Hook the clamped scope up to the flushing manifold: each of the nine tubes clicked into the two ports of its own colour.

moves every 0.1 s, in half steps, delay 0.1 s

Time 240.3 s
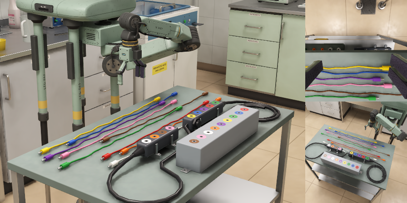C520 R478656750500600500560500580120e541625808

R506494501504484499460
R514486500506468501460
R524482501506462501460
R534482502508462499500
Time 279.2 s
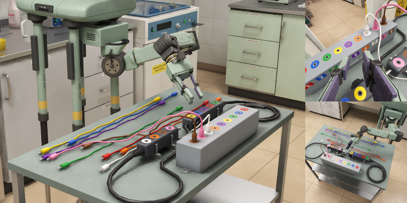C520 R536644671539558428408521467026e539626800

R530498595532522502500
R532500597532522502500
R534502596532522502500
R537502598534522502500
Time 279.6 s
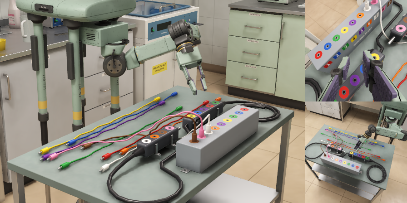C520 R543643692527574438404525488026e541624815

R537502598534522502500
R539504600534522500500
R539506602534522500500
R539508600534522500500
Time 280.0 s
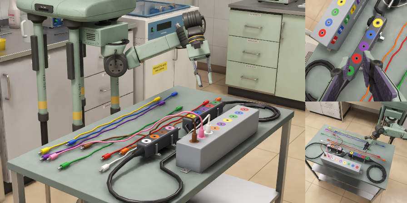C520 R550644712518587454404525510026e541624825

R541508604534522502500e498500531
R541510604534520502500e498500529
R541512600534520502500e494492529
R539516598534520502500e488482530
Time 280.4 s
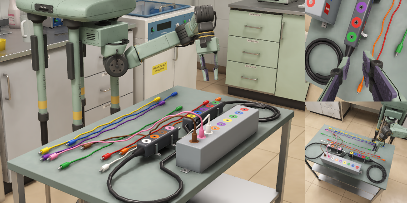C520 R559645734512596473407520531026e541624832

R538518596534520502500
R535520586532520502500
R529526567533522504500
R520528548533520504500
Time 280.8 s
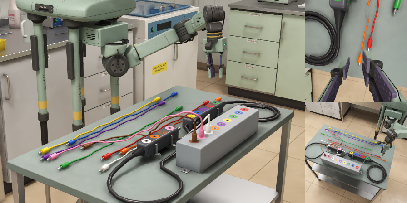C520 R567649754509600495413510548026e539621838

R509518525522512501500
hold
hold
hold
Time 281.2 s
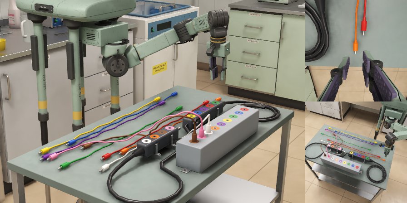C520 R569653760507599510418500557026e539621836

R498544486500502500500
R497584476500504502500
R497592480
R499572492
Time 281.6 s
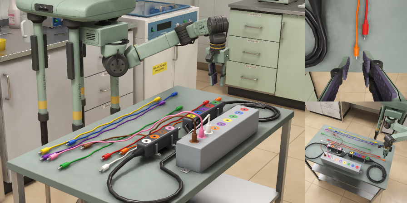C520 R569662758507599510419500558026e541625835

R500554500
R500538500
R502520498
R504506498
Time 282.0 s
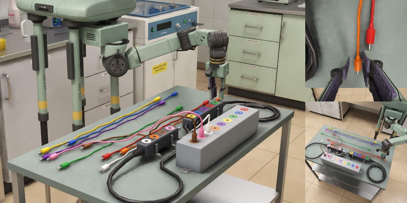C520 R569674757507599510419499559026e543631836

R506502497
R504502498
R502508498
R502514498
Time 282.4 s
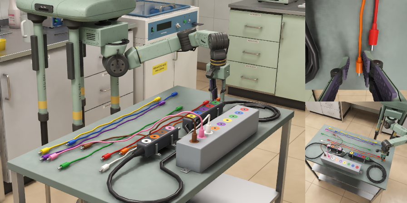C520 R570675756507599510419499558026e543631836

R500514500
R500508500
hold
hold
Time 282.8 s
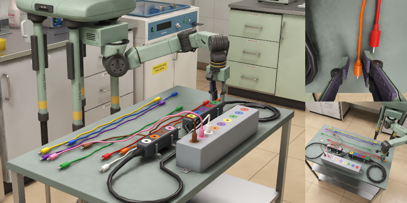C520 R570677756507599510419500559026e544632836

R500504500500500500474
hold
hold
R502504500500500498500
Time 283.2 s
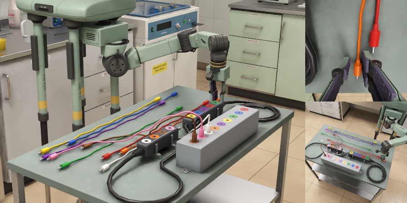C520 R569677756506599510419499559020e544632836

hold
hold
hold
hold
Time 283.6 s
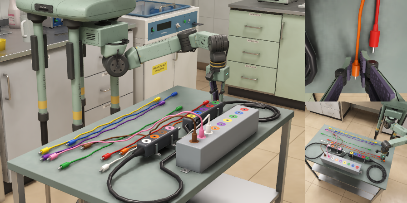C520 R569677756507599510419500559015e543632836

hold
hold
R502482500
R500458498498498500500
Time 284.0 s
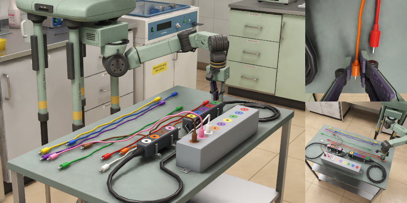C520 R570677756507599510419500559014e544632836

R494436487488490502500
R491424473478480503500
R486426453474474501500
R478432434472474502500
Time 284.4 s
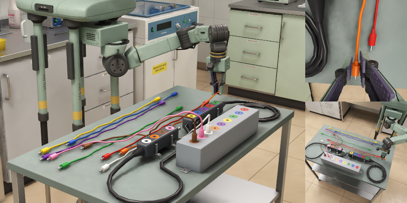C520 R569665753505600502415504552014e542628836

R474440419472474502500
R473448413474474501500
R472456407474472501500
R470462403472472500500
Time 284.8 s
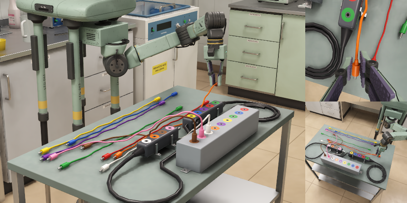C520 R563652737506598484406511533014e541624829

R474466403472472500500
R473468401472472500500e498496454
R475474400473474497500e505516443
R477478400473474495500e503516445
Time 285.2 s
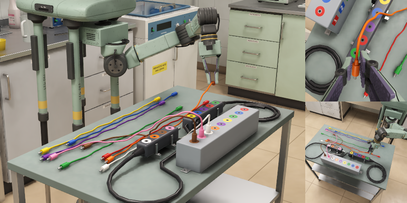C520 R557644716510594466402515510014e540621820

R479482400471472496500
R480482402471472496500
R482484404471472496500
R484488403471474494500e494518438
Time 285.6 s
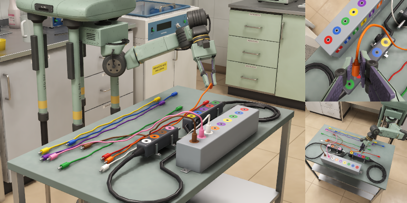C520 R552640695521585452402517487014e540622808

R486492405473474491500e492522437
R488496407471474492500e487510441
R491496412470476490500e483502448
R493498416470476490500
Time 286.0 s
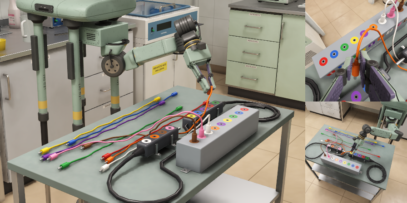C520 R549638675535573441408516465014e537624795

R494502420470476490500
R494504422470478488500
R497506428470480488500
R500510436470480488500
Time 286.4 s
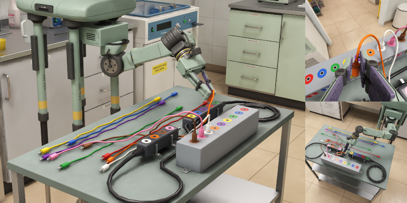C520 R547637659548559435415513449014e532625783

R503514441468480486500
R503516445468480486500
R504520453468482486500e481524460
R505522463466484486500
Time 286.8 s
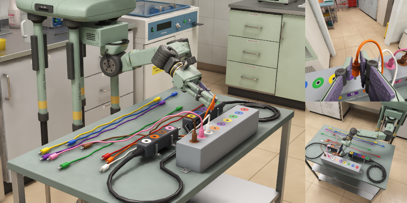C520 R547640644564537432426506433014e528630773

R507524473466484486500
R508526481470486488500e486528471
R505516489481492492500e490512483
hold
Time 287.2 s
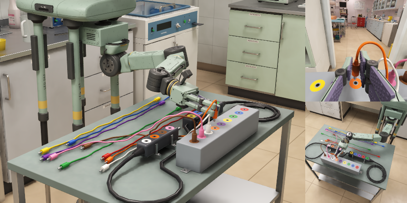C520 R548645637574515434434495425014e524636766

hold
hold
hold
hold
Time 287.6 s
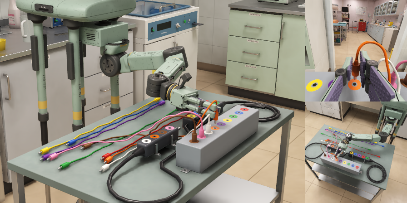C520 R548645637575512434435493424014e524637765

hold
R500512500e500498500
R500522500e500496502
R498524500e498494500
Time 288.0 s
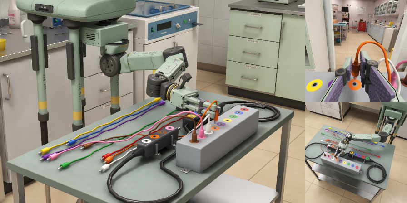C520 R548646637575512435435493424014e524637765

R498520500e496490501
R500522500
R500528498502502502500
R502536498504502503500
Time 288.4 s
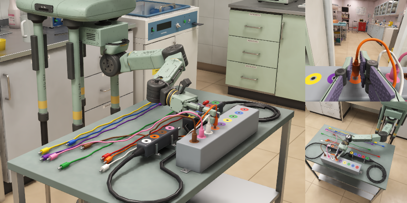C520 R548650637575511434435493425014e524636765

R502544498507500505500
R502550498507500507500
R503558496
R503560496509500509500
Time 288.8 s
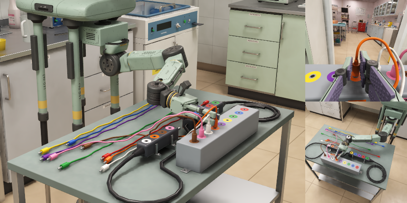C520 R548652637574510434434493425014e524637765

hold
hold
hold
R502522498505500505500
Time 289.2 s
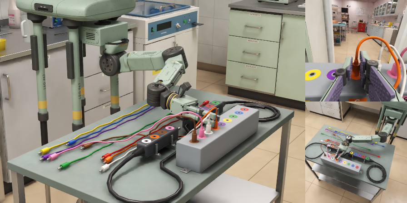C520 R548653637574510434434494425014e524638765

R500498500500500500500
R500494500
R500492500500500500511
hold
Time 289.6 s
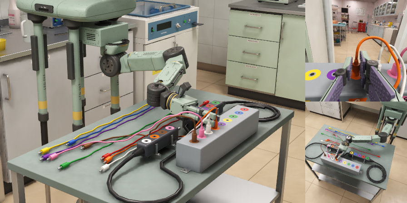C520 R548653637574511434434494425014e524638765

hold
hold
hold
hold
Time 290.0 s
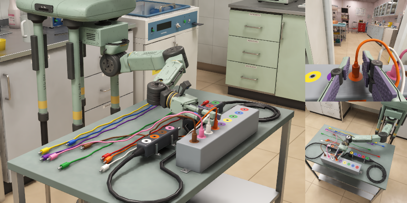C520 R548652637574510434434494425026e524637765

R487500512
R475496523502502500500
R468488532512508502500e514466530
R466484535523514507500e515452542
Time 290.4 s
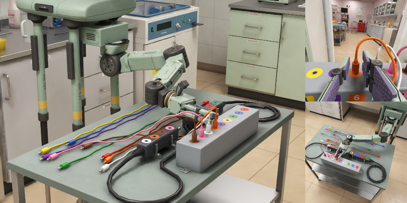C520 R546652640574510434434494425026e525636767

R466482537530520510500e516448550
R467486540532522510500e517456552
R468486546531522508500e523476554
R470488548529522508500e528504547
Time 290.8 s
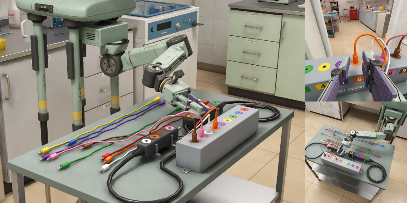C520 R539648648564528428425504434026e529626777

R472490552529522508500e530512547
R475490554529522508500e526512543
R473490560531524508500e523510541
R476492562529524508500e517500542
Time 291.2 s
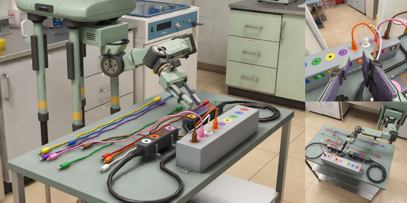C520 R533646657552544427416511447025e535627787

R478492567529524506500e514490547
R478494567531524504500
R478494569531524504500
R479496573529524504500
